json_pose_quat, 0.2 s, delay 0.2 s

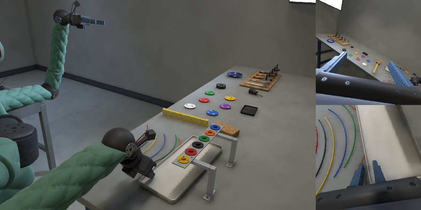R 299 -636 872, 58 1 -82, 3 -100 0, 24. L 706 59 1256, 47 -88 -7, -87 -48 15, 110. Camera -203 -1061 1408, 72 56 -41, 62 -78 2
{"right": {"position": [0.299, -0.636, 0.872], "rotation": [0.003, -0.953, -0.013, -0.303], "gripper": 0.024}, "left": {"position": [0.706, 0.059, 1.256], "rotation": [0.394, 0.655, -0.327, 0.555], "gripper": 0.110}}

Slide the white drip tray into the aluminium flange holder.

{"right": {"rotation": [0.003, -0.953, -0.013, -0.302], "gripper": 0.000}, "left": {"position": [0.706, 0.059, 1.255], "rotation": [0.394, 0.655, -0.327, 0.556]}}
